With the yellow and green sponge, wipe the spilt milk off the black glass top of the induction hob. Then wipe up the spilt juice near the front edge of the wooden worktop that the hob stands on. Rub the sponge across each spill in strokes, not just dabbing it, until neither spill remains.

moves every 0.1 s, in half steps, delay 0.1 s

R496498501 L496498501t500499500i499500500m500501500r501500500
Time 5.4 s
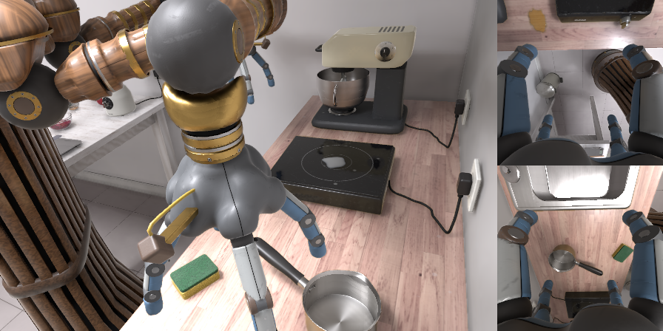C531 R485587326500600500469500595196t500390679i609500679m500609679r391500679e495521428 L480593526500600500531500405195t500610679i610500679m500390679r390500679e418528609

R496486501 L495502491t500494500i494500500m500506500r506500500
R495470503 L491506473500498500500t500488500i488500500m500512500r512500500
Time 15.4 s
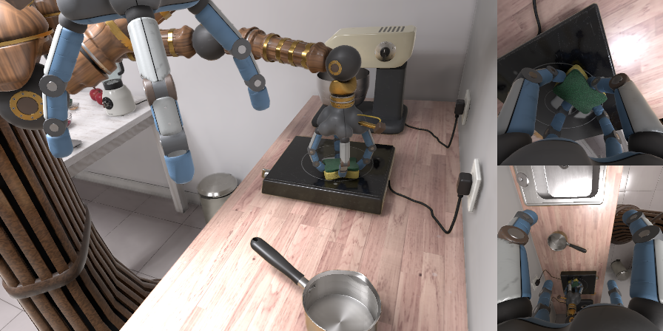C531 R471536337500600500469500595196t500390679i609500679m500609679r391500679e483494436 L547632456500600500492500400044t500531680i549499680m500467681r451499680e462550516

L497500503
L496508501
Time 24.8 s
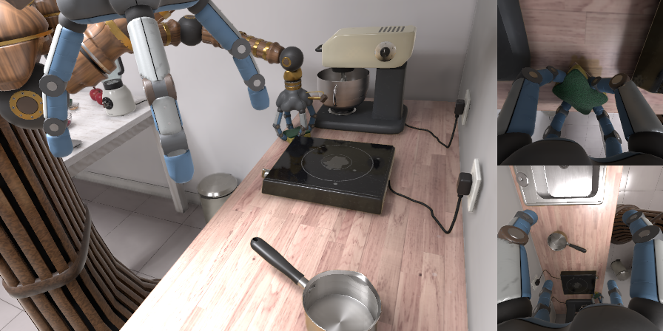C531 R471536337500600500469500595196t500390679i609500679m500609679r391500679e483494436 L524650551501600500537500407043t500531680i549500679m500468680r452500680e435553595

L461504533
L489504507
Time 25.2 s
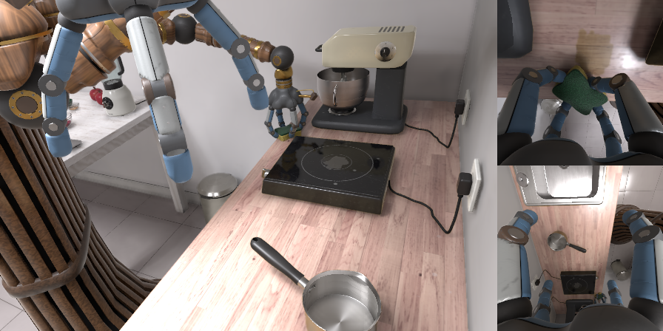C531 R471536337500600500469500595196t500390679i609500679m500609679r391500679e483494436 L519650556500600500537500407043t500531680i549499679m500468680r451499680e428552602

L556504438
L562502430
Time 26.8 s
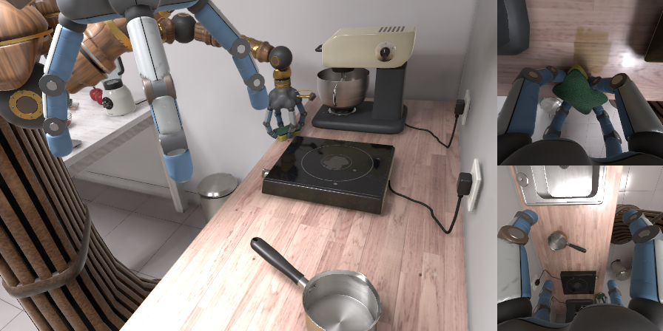C531 R471536337500600500469500595196t500390679i609500679m500609679r391500679e483494436 L517650556500600500537500407043t500531680i549500679m500468680r452500680e427551603

hold
L494500502
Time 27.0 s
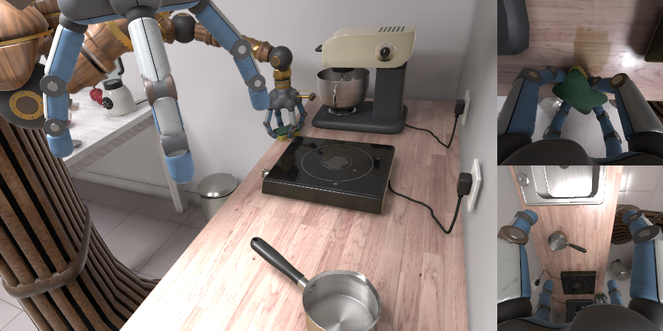C531 R471536337500600500469500595196t500390679i609500679m500609679r391500679e483494436 L517650556500600500537500407043t500531680i549500679m500468680r452500680e427551603

L494486500
L492466492
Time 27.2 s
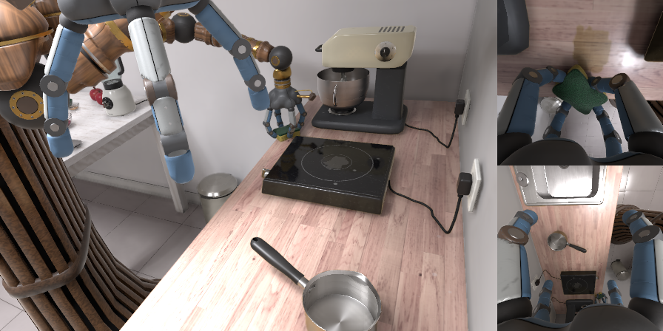C531 R471536337500600500469500595196t500390679i609500679m500609679r391500679e483494436 L517650556500600500537500407044t500531680i549500679m500468681r452500680e427551603

L486444473
L479430452500498500500
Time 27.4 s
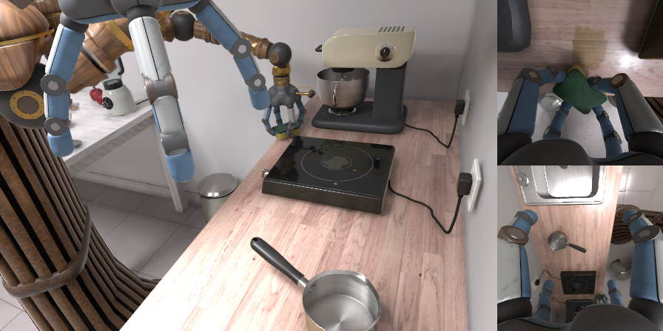C531 R471536338500600500469500595196t500390679i609500679m500609679r391500679e483494436 L516645555500600500537500407044t500531680i549500680m500468681r451499680e427549603

L471434429500496500500
L465446416500496500500
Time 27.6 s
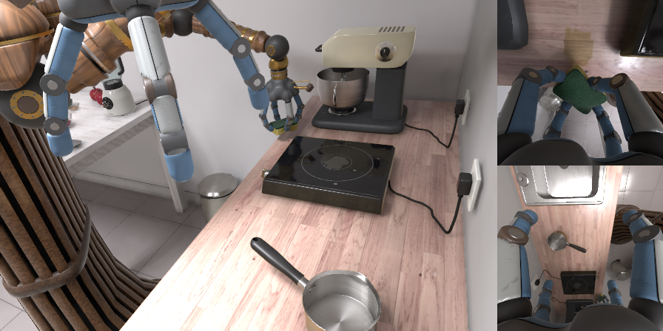C531 R471536338500600500469500595196t500390679i609500679m500609679r391500679e483494436 L514638549500600500538500407044t500531680i549500680m500468681r451499680e427545603

L461460409
L463466406499496502500
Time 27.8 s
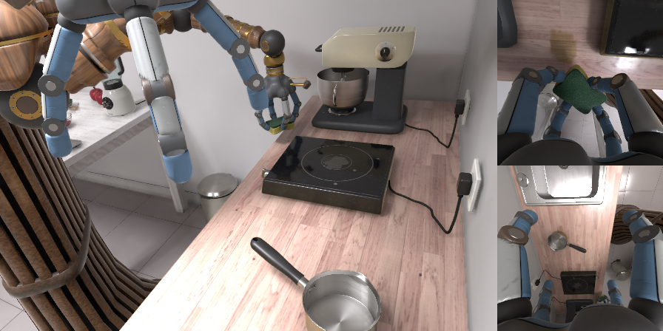C531 R471536337500600500469500595196t500390679i609500679m500609679r391500679e483494436 L510632539501600501539500408044t500531680i549500680m500468681r451499680e428541602

L462474405499494502500
L460480405
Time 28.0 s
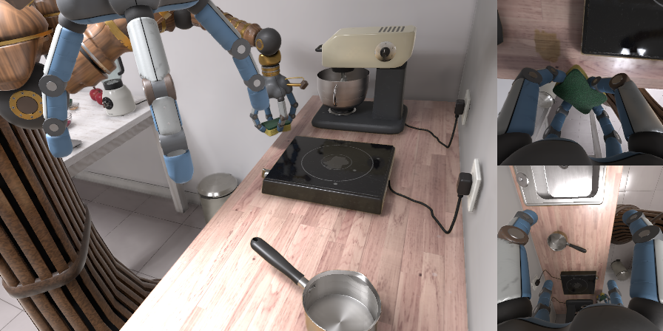C531 R471536337500600500469500595196t500390679i609500679m500609679r391500679e483494436 L507630531500600500540500408044t500531680i549500680m500468681r451499680e430538600

L458484404500496500500
L457486402
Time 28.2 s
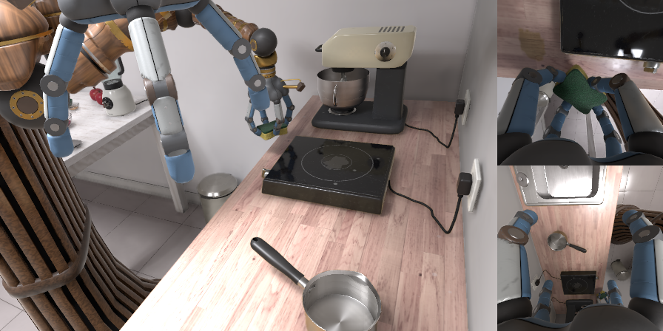C531 R471536337500600500469500595196t500390679i609500679m500609679r391500679e483494436 L503628521500600500542500409044t500531680i549500680m500468681r451499680e433537596

L459490401498496501500
L460492403498496501500
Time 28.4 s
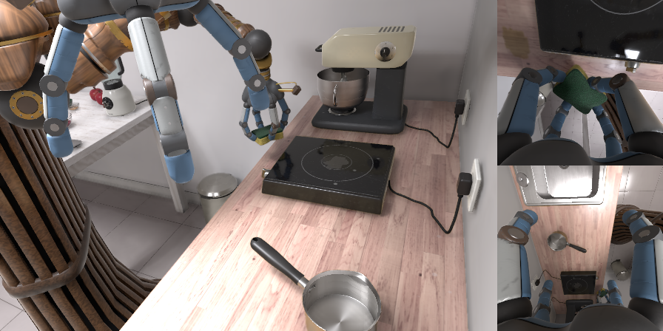C531 R471536337500600500469500595196t500390679i609500679m500609679r391500679e483494436 L497626507500600501543501410044t500531680i549500680m500468681r451499680e437535592

L460494403498496501500
L458496404498496501500
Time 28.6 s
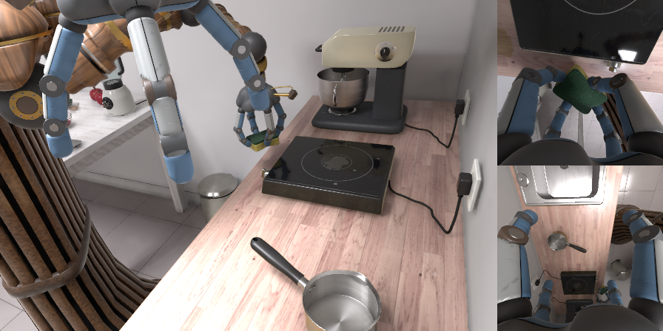C531 R471536337500600500469500595196t500390679i609500679m500609679r391500679e483494436 L494626499500600500545500410044t500531680i549500680m500468681r451499680e441535586

L458498404500496500500e538512440
L458500404500496500500
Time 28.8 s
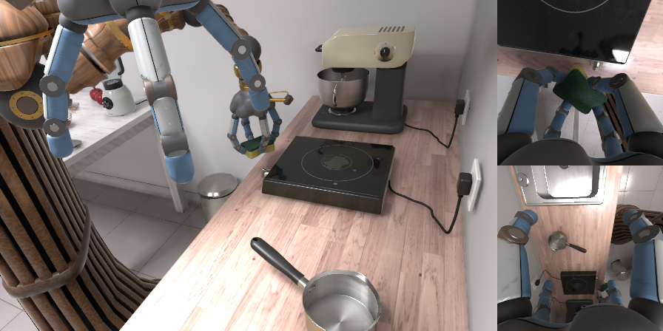C531 R471536337500600500469500595196t500390679i609500679m500609679r391500679e483494436 L489625486500600500546500411044t500531680i549500680m500468681r451499680e445535580

L457502402498496501500
L458504404498496501500
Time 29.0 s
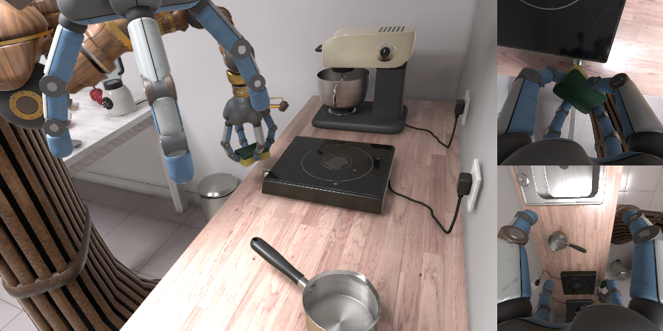C531 R471536337500600500469500595196t500390679i609500679m500609679r391500679e483494436 L485626475500600501548500412044t500531680i549500680m500468681r451499680e449536573

L458506404
L458508404500496500500
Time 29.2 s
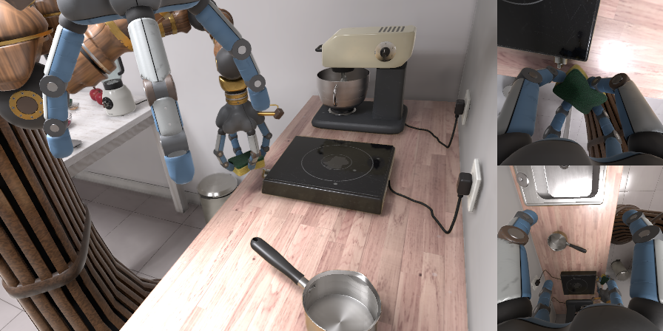C531 R471536337500600500469500595196t500390679i609500679m500609679r391500679e483494436 L480626464500600500549500413044t500531680i549500680m500468681r451499680e453536565

L460508403
L460508403498496499500
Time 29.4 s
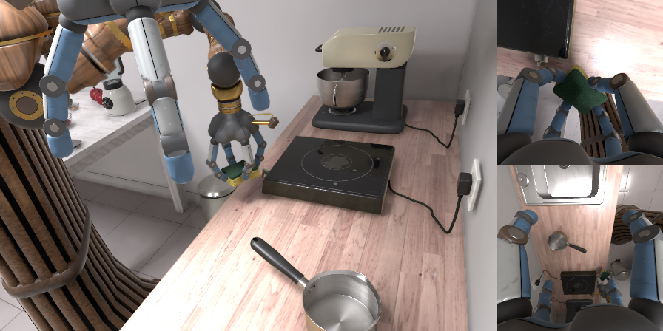C531 R471536337500600500469500595196t500390679i609500679m500609679r391500679e483494436 L477627456500600501550501413044t500531680i549500680m500468681r451499680e457537555

L458510406498496499500
L458512406498496501500
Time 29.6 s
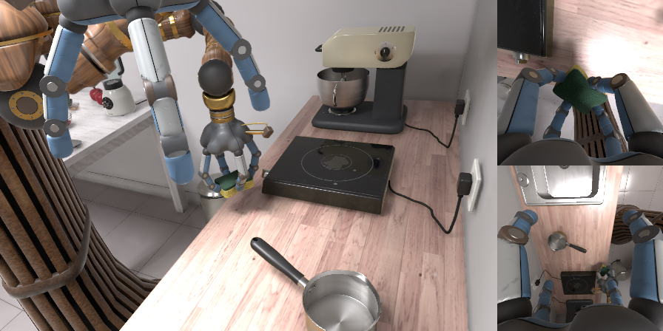C531 R471537337500600500469500595196t500390679i609500679m500609679r391500679e483494436 L473628445500600501551500414044t500531680i549500680m500468681r451499680e459538546

L458514404498496501500
L458516404499496498500
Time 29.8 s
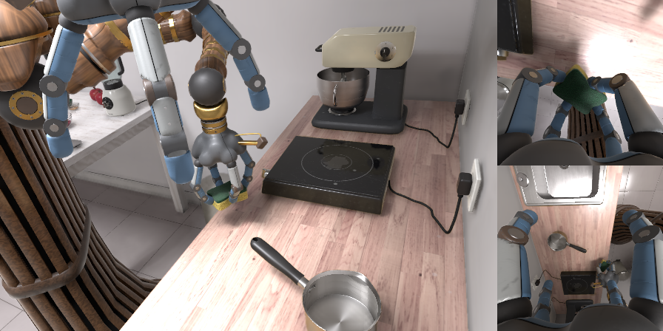C531 R471536337500600500469500595196t500390679i609500679m500609679r391500679e483494436 L468630434500600500553501415044t500531680i549500680m500468681r451499680e461540536

L458518406499496498500
L461520407498496501500
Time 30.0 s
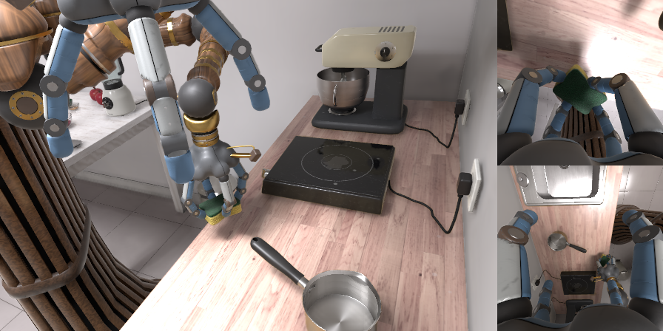C531 R471536337500600500469500595196t500390679i609500679m500609679r391500679e483494436 L463632420500600501554501416044t500531680i549500680m500468681r451499680e462541525

L461524407498496501500
L459528409498496499500
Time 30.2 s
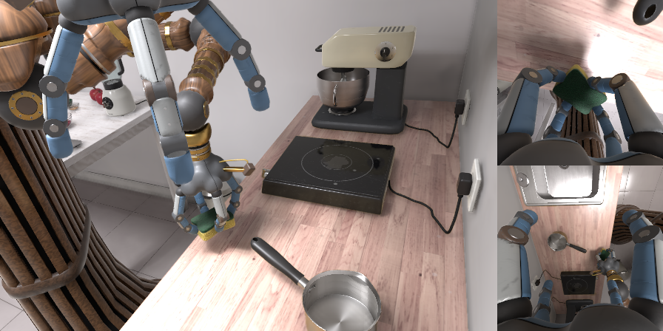C531 R471536337500600500469500595196t500390679i609500679m500609679r391500679e483494436 L460634413500600501555501417044t500531680i549500680m500468681r451499680e462543514

L460532413
L464536419499498498500
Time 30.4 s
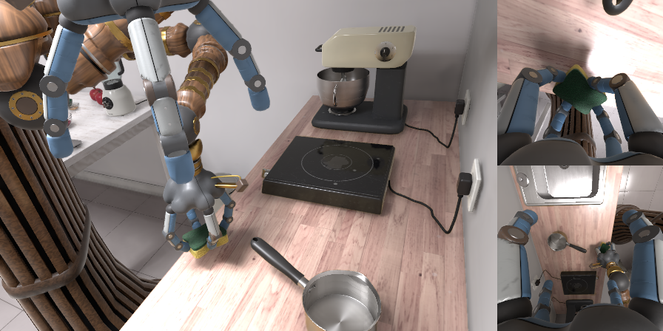C531 R471536337500600500469500595196t500390679i609500679m500609679r391500679e483494436 L455638400500600500557501418044t500531680i549500680m500468681r451499680e461546504

L469538432499496498500
L478538450
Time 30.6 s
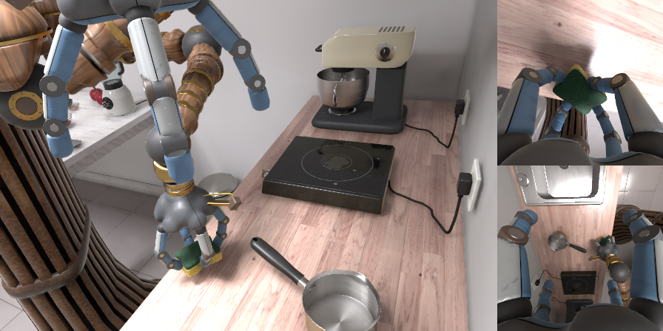C531 R471536337500600500469500595196t500390679i609500679m500609679r391500679e483494436 L451643391500600501558501418044t500531680i549500680m500468681r451499680e459549494

L486532473
L491524490
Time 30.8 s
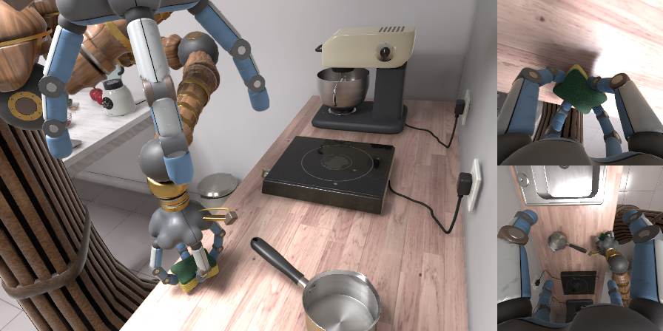C531 R471537337500600500469500595196t500390679i609500679m500609679r391500679e483494437 L449647386500600501558501419044t500531680i549500680m500468681r451499680e457552487

L496512499
hold
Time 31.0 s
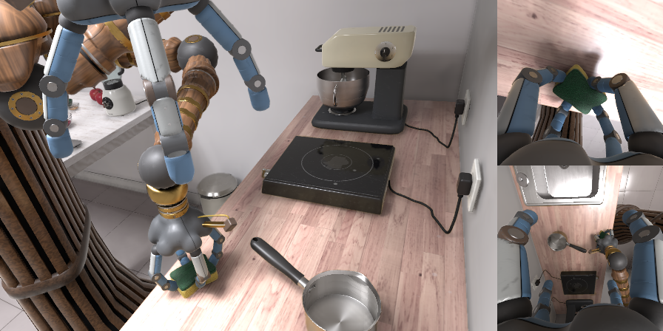C531 R471536337500600500469500595196t500390679i609500679m500609679r391500679e483494437 L449649385500600501558501419044t500531680i549500680m500468681r451499680e456554486

L498500501498500501500
hold
